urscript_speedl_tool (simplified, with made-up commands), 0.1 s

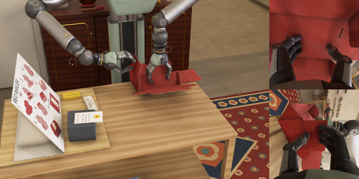R -37 825 1649, 93 28 23, 27 -96 8, 26, tips 0 -23 145, 23 22 146, 0 21 147, -23 21 147. L 107 914 1657, -1 100 0, 97 1 26, 72, tips 0 46 145, 23 -44 147, 0 -44 147, -23 -45 147. Base. Camera 934, -1 51 86, 100 2 0

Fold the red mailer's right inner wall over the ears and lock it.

right: speedl(in_tool([-0.027, -0.080, 0.020, 0.51, 0.01, 0.02]), a=5)
right: rq_move(198)
right: set_thumb([0.000, 0.000, 0.000])
right: set_index([0.000, 0.000, 0.000])
right: set_middle([0.000, 0.000, 0.000])
right: set_ring([0.000, 0.000, 0.000])
left: speedl(in_tool([0.000, 0.000, 0.000, 0.00, 0.00, 0.00]), a=5)
left: rq_move(139)
left: set_thumb([0.000, 0.000, 0.000])
left: set_index([0.000, 0.000, 0.000])
left: set_middle([0.000, 0.000, 0.000])
left: set_ring([0.000, 0.000, 0.000])
set_base([0.000, 0.000, 0.00])
